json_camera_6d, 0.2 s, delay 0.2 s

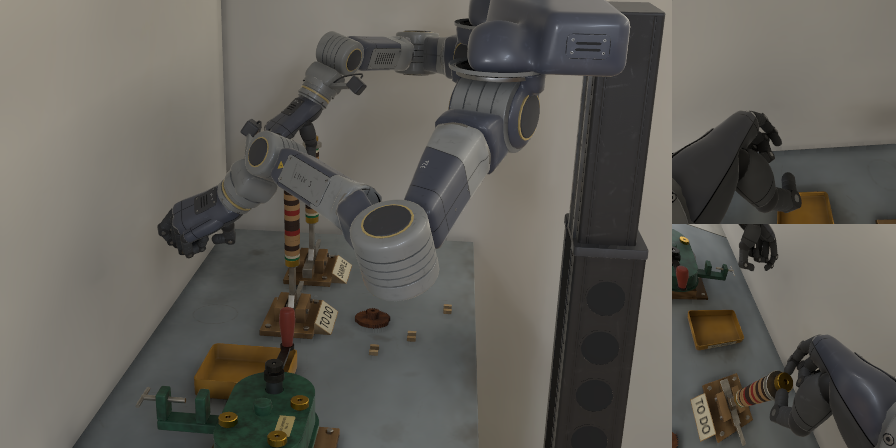R -82 -91 1676, 0 94 34, -85 18 -49, 10, tips 17 29 106, 18 64 107, 7 44 64, -9 41 57, -21 41 52. L -216 34 1448, -9 64 76, 99 -4 15, 24, tips 16 -19 106, 17 -74 108, 7 -43 74, -10 -40 66, -21 -39 59. Base. Camera 782, 1 -94 -34
{"right": {"position": [-0.082, -0.091, 1.676], "rotation": [0.524, 0.292, -0.800, -0.852, 0.179, -0.492], "gripper": 0.010, "thumb": [0.017, 0.029, 0.106], "index": [0.018, 0.064, 0.107], "middle": [0.007, 0.044, 0.064], "ring": [-0.009, 0.041, 0.057], "little": [-0.021, 0.041, 0.052]}, "left": {"position": [-0.216, 0.034, 1.448], "rotation": [-0.125, -0.768, 0.629, 0.988, -0.042, 0.146], "gripper": 0.024, "thumb": [0.016, -0.019, 0.106], "index": [0.017, -0.074, 0.108], "middle": [0.007, -0.043, 0.074], "ring": [-0.010, -0.040, 0.066], "little": [-0.021, -0.039, 0.059]}, "base": [0.000, 0.000, 0.000]}

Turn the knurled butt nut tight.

{"right": {"position": [-0.081, -0.090, 1.675], "rotation": [-0.204, 0.333, -0.921, -0.979, -0.072, 0.192], "gripper": 0.000, "thumb": [0.017, 0.033, 0.104], "index": [0.019, 0.059, 0.105], "middle": [0.007, 0.045, 0.063], "ring": [-0.010, 0.044, 0.056], "little": [-0.021, 0.041, 0.051]}, "left": {"position": [-0.215, 0.034, 1.448], "rotation": [-0.125, -0.768, 0.628, 0.988, -0.042, 0.146], "gripper": 0.024, "thumb": [0.017, -0.020, 0.106], "index": [0.017, -0.075, 0.108], "middle": [0.007, -0.043, 0.074], "ring": [-0.010, -0.041, 0.065], "little": [-0.021, -0.039, 0.060]}, "base": [0.000, 0.000, 0.000]}
